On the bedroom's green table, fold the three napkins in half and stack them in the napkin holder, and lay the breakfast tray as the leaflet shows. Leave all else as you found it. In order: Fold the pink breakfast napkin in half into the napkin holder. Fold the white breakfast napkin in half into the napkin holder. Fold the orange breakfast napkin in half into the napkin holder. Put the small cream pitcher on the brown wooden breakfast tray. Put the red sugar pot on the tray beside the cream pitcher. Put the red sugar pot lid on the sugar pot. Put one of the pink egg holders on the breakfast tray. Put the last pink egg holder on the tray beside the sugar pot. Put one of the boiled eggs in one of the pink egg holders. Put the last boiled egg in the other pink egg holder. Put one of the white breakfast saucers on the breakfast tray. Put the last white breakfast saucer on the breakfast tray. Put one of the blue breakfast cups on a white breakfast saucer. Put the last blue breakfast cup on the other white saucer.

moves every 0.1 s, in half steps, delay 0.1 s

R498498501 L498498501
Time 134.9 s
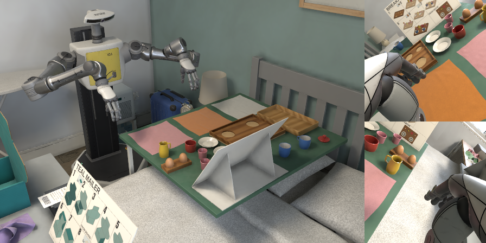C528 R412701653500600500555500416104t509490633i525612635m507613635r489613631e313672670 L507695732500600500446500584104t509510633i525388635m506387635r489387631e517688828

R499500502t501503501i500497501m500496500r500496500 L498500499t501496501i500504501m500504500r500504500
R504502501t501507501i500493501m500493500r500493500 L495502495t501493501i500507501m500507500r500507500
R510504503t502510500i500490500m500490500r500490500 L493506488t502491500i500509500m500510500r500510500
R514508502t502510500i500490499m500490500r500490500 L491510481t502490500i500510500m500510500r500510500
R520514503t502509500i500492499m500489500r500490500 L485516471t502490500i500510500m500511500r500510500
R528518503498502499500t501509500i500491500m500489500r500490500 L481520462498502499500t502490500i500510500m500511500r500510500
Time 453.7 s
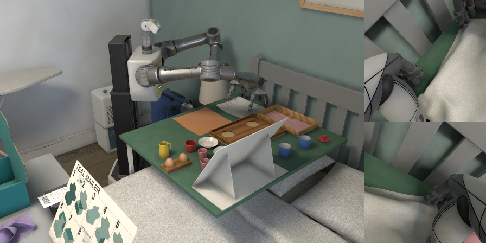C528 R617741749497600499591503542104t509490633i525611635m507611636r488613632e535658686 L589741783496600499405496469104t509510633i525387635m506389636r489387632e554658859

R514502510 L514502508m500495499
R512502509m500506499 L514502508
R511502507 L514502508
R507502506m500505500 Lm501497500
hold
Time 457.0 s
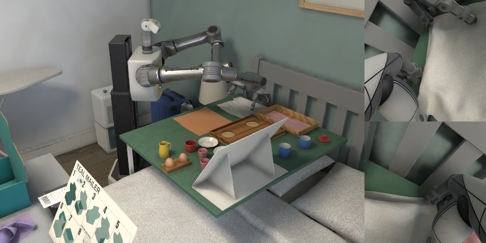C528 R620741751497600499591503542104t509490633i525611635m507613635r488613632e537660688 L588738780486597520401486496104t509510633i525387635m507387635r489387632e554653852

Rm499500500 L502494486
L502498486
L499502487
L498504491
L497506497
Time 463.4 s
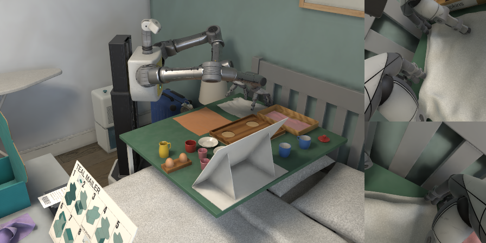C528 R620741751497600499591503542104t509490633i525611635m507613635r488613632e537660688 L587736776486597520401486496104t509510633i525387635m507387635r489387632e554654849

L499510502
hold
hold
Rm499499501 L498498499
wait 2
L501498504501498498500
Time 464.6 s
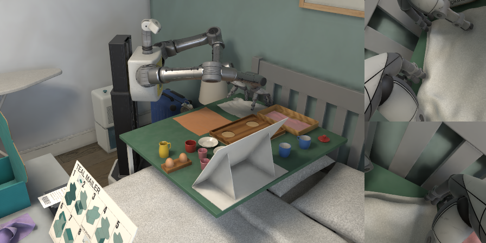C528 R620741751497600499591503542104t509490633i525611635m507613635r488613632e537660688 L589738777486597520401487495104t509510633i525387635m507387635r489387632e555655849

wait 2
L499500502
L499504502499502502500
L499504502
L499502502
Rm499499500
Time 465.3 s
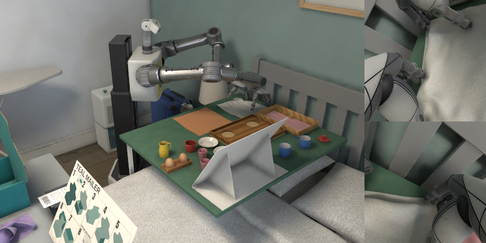C528 R620741751497600499591503542104t509490633i525611635m507613635r488613632e537660688 L589739777486597520401486496104t509510633i525387635m507387635r489387632e555656849

hold
L498500501
L498502501
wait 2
L501502504
L504502509i500501500
L507502512
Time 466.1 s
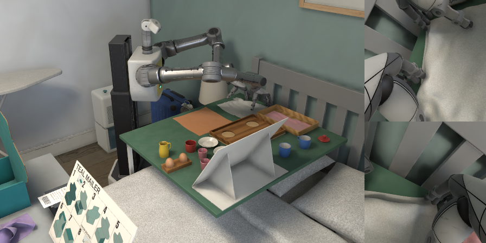C528 R620741751497600499591503542104t509490633i525611635m506613635r488613632e537660688 L589740778486597520401487496104t509510633i525388635m507387635r489387632e555656850

Rm500498501 L509502513i499500500
L509502513i499499500
L507502512
L507502512i499498499
L509502513i499498499
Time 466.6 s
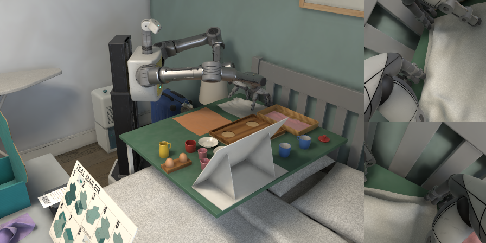C528 R620741751497600499591503542104t509490633i525611635m507613635r488613632e537660688 L592740780486597520401487497104t509510633i525389635m507387635r489387632e555656852

L509502513i499498499
L509502513i499499499
L509500513i499501500
L509500513i499503501
L509502513i498506502
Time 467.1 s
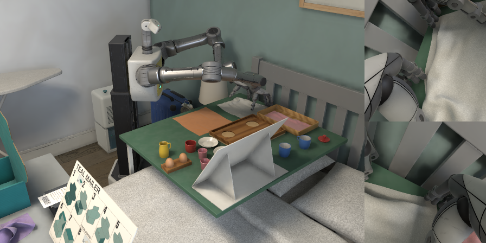C528 R620741751497600499591503542104t509490633i525611635m507613635r488613632e537660688 L594740783486597520401487497104t509510633i525390635m507387635r489387632e554657855

L507502512i498506502
L507502514
L509502515
L509502515
L507502514
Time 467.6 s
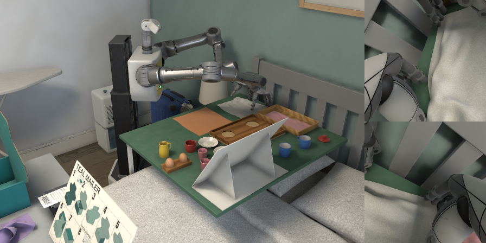C528 R620741751497600499591503542104t509490633i525611635m507613635r488613632e537660688 L597740786486597520401487497102t509510633i524397637m507387635r489387632e554657857

L505502512
Li500498499
hold
Li500497499
hold
Rt501505501i500498500m500496500r501497500 Lt501494501i501500500m500504500r500503500
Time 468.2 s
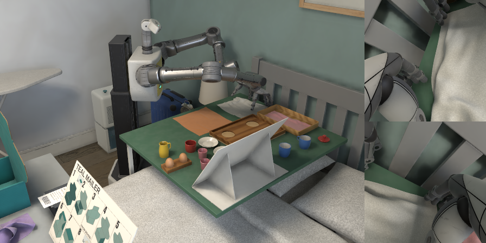C528 R620741751497600499591503542104t509490633i525611635m507613635r488613632e537660688 L598740787486597520401487497102t509510633i524397637m507387635r489387632e554657858

R498500499t501509501i500495500m500493500r501493500 L499498502500498500500t501491501i501502499m500507500r500507500
R498494499t502511501i500492500m500489500r500490500 L498494499500496500500t502489500i501506499m500510500r500510499
R496488499t502510500i500494499m500488500r500490500 L496488499501496498500t502490500i500508499m500511500r500510499
R494482498t502509499m500489500r500490500 L493480496501496498500t502490500i500503499m500511500r500510500
R495478497t500502500i500496499m500495500r500491500 L492474498501494496500t501496500i500503500m500505500r500506500
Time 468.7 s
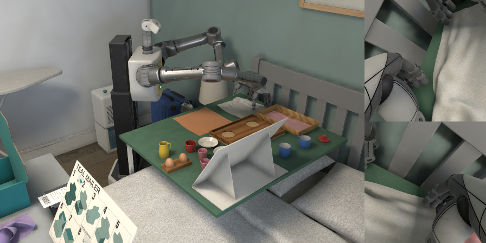C528 R620739751496600499591504542078t511505634i525600636m506599635r489600632e536659688 L597738787487597520401488494076t511495634i525404635m507402635r489401631e554656857

R493480494t500503500m500495500r500496500 L491478494501492496500t501496500i500503500m500505500r500506500
R492484490500498500500t500503500i500496500m500496500r500497500 L488486489502492494500t500496500i500504500m500501500
R491490487i500496500 L486492482502490494500t501484499i500510500m500505500
R487494486500498500500t500499500i501500500m500499500 L487496480503490495500t500499500i500501500m500502500
R487494486501498498500t500508500i500496500m500497500 L485498479503490495500t499504500i500498500
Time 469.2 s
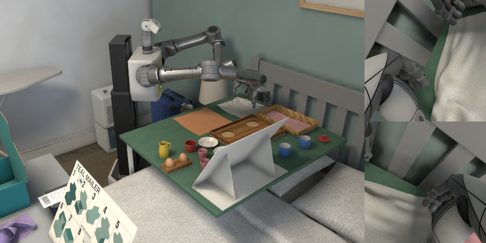C528 R618736748496600499590504543069t512509634i525595636m506593635r489594632e534658684 L595734783490597520401493485057t513483634i525412635m507407635r489406631e554654852

R487494486t500501500i500499500m500499500 L484498481504490493500
R487494486t500503500i500498500m500499500 L484496481503492495500
R487494486500498500500t499497500m500501500 L486498482503492495500
R489496487 L484498481503490495500e501498465
R489498487501498498500 L484498481502490494500e499496463
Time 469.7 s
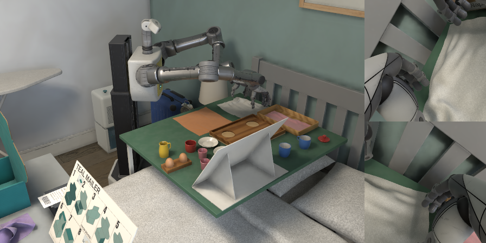C528 R616735744497600499590503544066t512510634i525593636m506592635r489594632e531657680 L591734778493597523403498476067t512491634i525408635m507407635r489406631e554653844

R487500488 L484502483502492494500e500500469
R488504491 L485508488501494496500e503512474
R489506495 L486512490503494497500
R491510496 L489514495
R492508498 L490512497501498498500
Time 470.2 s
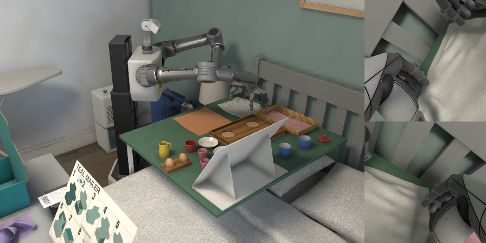C528 R613737741498600499589502545067t512510634i525593636m506592635r489594632e530657677 L588737774495597524404503471067t512491634i525408635m507407635r489406631e554654838

R494504500 L494508500
R496500501
L498500501
hold
L498498501500498500500
hold
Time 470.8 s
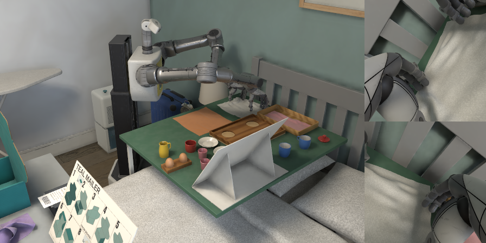C528 R613738741498600499589502545067t512510634i525593636m506592635r489594632e529657677 L588738774495597524405503470067t512491634i525408635m507407635r489406631e555655837

L499498502
hold
R498500501
R497500503 L498500501
R495502503 L498504501
R495506505501498498500 L497506503
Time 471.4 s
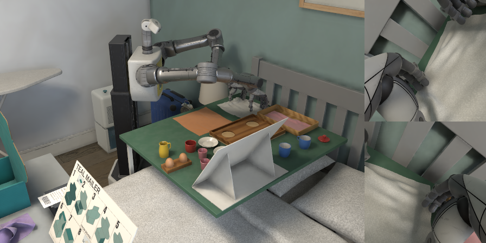C528 R613738741498600499589502545067t512510634i525593636m506592635r489594632e529657677 L588738774495597524405503470067t512491634i525408635m507407635r489406631e555656837

R495508505 L497508503
R495508505 L497508503498502499500
R495506503 L498506501
R497504503 L497504503
hold
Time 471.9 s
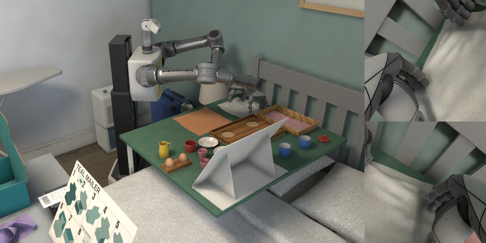C528 R612741741499600500589501545067t512510634i525593636m506592635r489594632e530658677 L587740774496597524405503470067t512491634i525408635m507407635r489406631e555657837

hold
hold
R498500501 L499500502
R498506501 L499504502502500499500
R498510501501500498500 L498506501
R498508501
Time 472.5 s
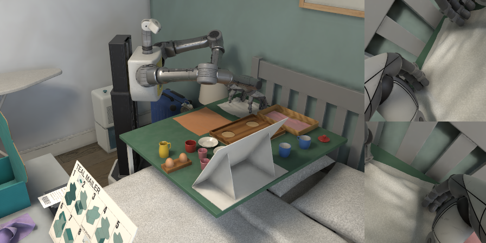C528 R612742742500600500589500545066t512510634i525593636m506592635r489594632e530659676 L587742774496597525405504470067t512491634i525408635m507407635r489406631e555658837

R498508501
hold
Rm500501501 L499502502
Rm500502501
hold
R498506501t500499500m500501501 L499504504t500499500r500501500
R496506501t500500499m500500501r500497500 L498504501i500501500r500504500
R494506500t501513499i499493500m500496500r500493500 L496502501t501486499i500508500m500504500r500506500
R492506498t502528496i499484499m500492499 L494502500t502472496i499516499m500508499
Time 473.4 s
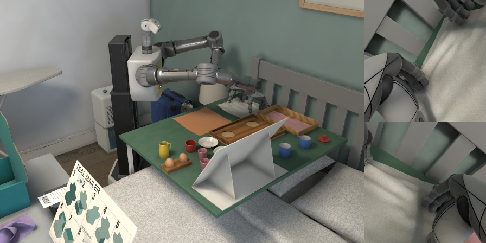C528 R612742742501600500589499545064t512512634i525592636m506592635r489590632e530659676 L587742774496597525405504470065t512489634i525408635m507408635r489410631e555658836

R490506497t504541490i499475496m500485498r500495500 L492502500t504458491i499525497m500513498r500504500
R488506497t503535489i499474495m500484497r500494500 L490502499t503464489i499526495m500515497r500506500
R488506497t497484503i500499500m500498501r500496500 L490502499t500483495i499519497m500512499r500508500
R490502497498500501500t494471508i501511502m500505502 L492500500t497499500i500505499m500506500r500506500
R490502497t496477507i501510503m500502503r500497500 L492498500t496513506i501496502m500501501r500505500
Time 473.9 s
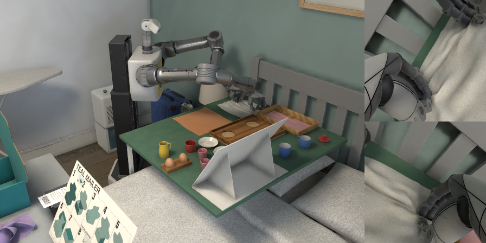C528 R610742741500600500589500545032t515529632i524576634m506580634r489583632e529658675 L585742774496597525405504470001t519449626i523435632m507427633r489420631e555658836

R492504498t498491502i501507502m500502502r500498500 L492498500t495525508i501488503m500495502r500501500
R492506498t499494501i501504501 L494498498t495527506i501485503m500493502r500498500
Li501484502
Rt499496500i500503500m500499501 Li501487502
R496508501m500498501 Li501490501
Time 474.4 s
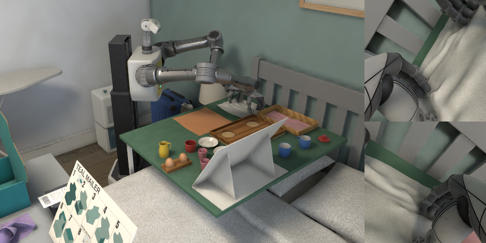C528 R610742740501600500589499545045t514521634i525582636m506583636r489581632e528657675 L584742773496597525405504470042t514478634i524421635m507420635r489419631e555658836

Rm501497500 Li501492501
Ri500499500 Li501493501
Rt500506500i500496500m500497500r500497500
Rt501514498i499492499m500496499r500496500 Lt500501500i501494501m500499500r500499500
R494506500499500504500t502520496i499489498m500494498 L501498504498500501500
R494500500498500506500t501515497m500493499r500497500 L501490504494498500500m500498500
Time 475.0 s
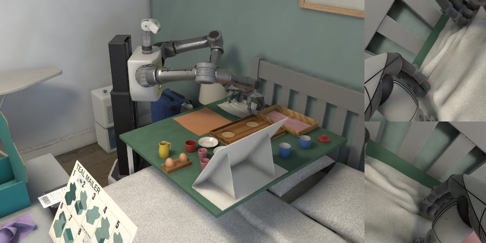C528 R609742740501600500589500545037t515527633i524577635m507583635r489578632e528657675 L584741773497597525405504471045t514480634i525417636m507419635r489418631e555658836

R496496501t500508498i500494499m500493499r500496500 L501484504491498502500t500502500i501495500m500497500r500498500
R496496501t498489503i501504501m500501501r500499500 L499478504491500502500i500502499r500498500
Rt498490503i501503502m500500501r500499500 L497482503492500500500t499505500i499500499m500495500r500495500
Ri500504501 L495490503490500497500t500502501i499503500m500499500r500498500
Rt500502500i500498500r500497500 L497496503490502497500t499504500i499498500m500496500r500496500
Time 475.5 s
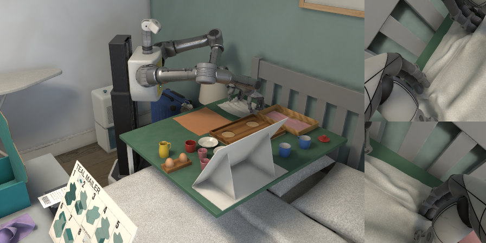C528 R609741740498600499589502545032t515528634i525575635m507578635r489575632e528657675 L584738773496598517405501470053t513483634i525413635m507414635r489414631e555656841

Rt500501500m500499500 L498496501490502497500t500501500i500501500m500498500r500498500
Rt501504500i500496500m500495500r500494500 L498496501490502497500t499504500i500497500m500496500r500496500
Ri500496500m500492500r500495500 L496496501490502497500t500501500i500499500m500499500r500499500
Ri500493500m500490500r500494499 L496496501490502497500t499503500i500497500m500497500r500497500
Rt500503500i500496500m500495500r500495499 L496498501488502497500t500501500i500499500m500499500r500499500
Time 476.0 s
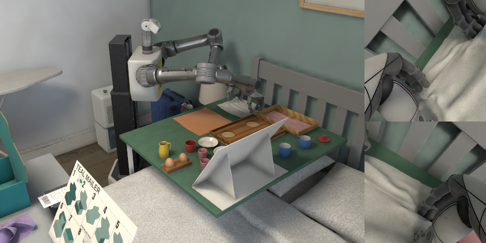C528 R609741740498600499589502545023t516532634i525571635m507572635r489568632e528657675 L584737773498600509404501471059t512487634i525412635m507411635r489411631e555657846

Ri500496500m500495500r500494500 L498498501488502497500t499503500i500497500m500497500r500497500
Rt500503500i500496500m500495500 L498496501490502497500t499506500i500494500m500495500r500494500
Rt500503500i500495500m500495500r500495500 L496500501492500498500t499509500i500491500m500491500r500491500
Rt501503500i500495500m500494500r500494500 L498506501t498511500i500490500m500490500r500490500
Rt501504500i500495500m500494500r500495500 L499510502i500493500r500493500
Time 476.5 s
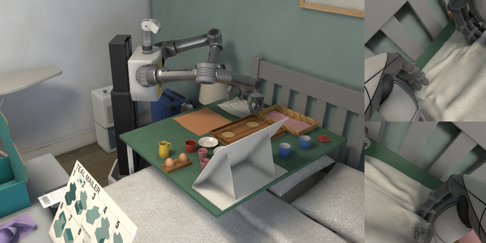C528 R609741740498600499589502545012t516536634i525563635m507564636r489560631e528657675 L584737773501600500404501472076t511495634i525403636m507403635r489402631e555659850

Ri500495500m500494499r500495500 L499512502
Rt501503500i500495500m500494499r500494500 L498512501
Rt501503501i500495500m500494500 L498510499
Rt501504500i500494499m500495500 L498506499
Rt501505500i500493499m500495500 L498502501
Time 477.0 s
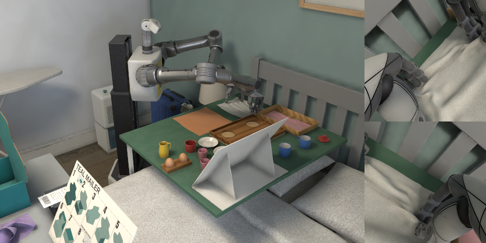C528 R609741740498600499589502545000t517540635i525557636m507555636r489552632e528657675 L584741772501600500404501472087t510501634i525398636m507398635r488397631e556661850

Rt501506500
Rt501505500
Rt501510497i498495498m499495498
Rt502516495i497492497m499494497
Rt502520493i497490496m499493497
Rt502521493
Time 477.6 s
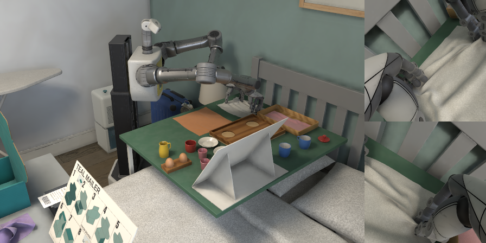C528 R609741740498600499589502545000t517540636i525553635m507553636r489551632e528657675 L584741773501600500404501472087t510501634i525398636m507398635r488397631e556661850

Rt502520493
Rt502520493
Rt502520493
Rt502520493
Rt502520493
Rt502520493
Rt502520493 L498500499
Rt502520493 L498504499500502500500
Rt502520493 L498504499
Rt502520493
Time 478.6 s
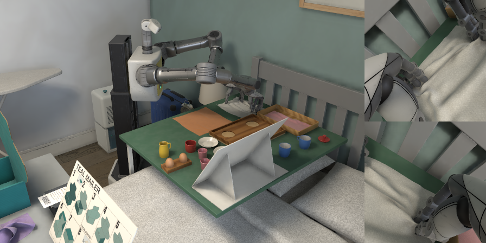C528 R609741740498600499589502545000t517541636i527553635m507553636r489551632e528657675 L584742772501600500404501473087t510501634i525398636m507398635r488397631e556661850

Rt502520493 L498502501
Rt502520493
Rt502520493 L498502501499500502500
Rt502520493
Rt502520493 L499504502
Rt502520493
Rt502520493 L498504501t500498500i500502500m500502501r500502500
